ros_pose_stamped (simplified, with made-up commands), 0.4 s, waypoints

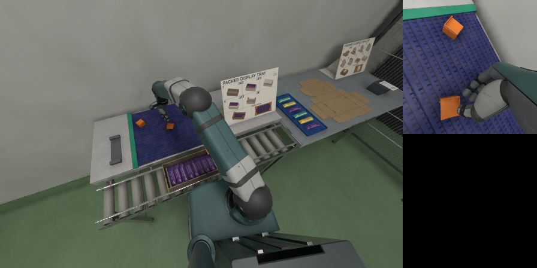R 607 320 937, -34 -26 -90, 74 51 -43, 18, tips 15 30 125, 21 63 125, 4 63 125. Base. Head -7 56. Camera 11 166 1607, 56 -7 -83, -12 -99 0
pose: {position: {x: 0.6071, y: 0.3203, z: 0.9371}, orientation: {x: -0.451, y: -0.865, z: 0.201, w: 0.093}}
gripper: {position: 0.0182}
thumb: {thumb_x: 0.0148, thumb_y: 0.0299, thumb_z: 0.1247}
index: {index_x: 0.0212, index_y: 0.0630, index_z: 0.1255}
middle: {middle_x: 0.0043, middle_y: 0.0631, middle_z: 0.1254}
base: {forward: 0.0000, left: 0.0000, turn_left: 0.000}
head: {pan: -0.121, tilt: 0.976}

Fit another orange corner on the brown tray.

pose: {position: {x: 0.6078, y: 0.3227, z: 0.8919}, orientation: {x: -0.446, y: -0.868, z: 0.200, w: 0.090}}
gripper: {position: 0.0185}
thumb: {thumb_x: 0.0147, thumb_y: 0.0296, thumb_z: 0.1247}
middle: {middle_x: 0.0043, middle_y: 0.0637, middle_z: 0.1253}
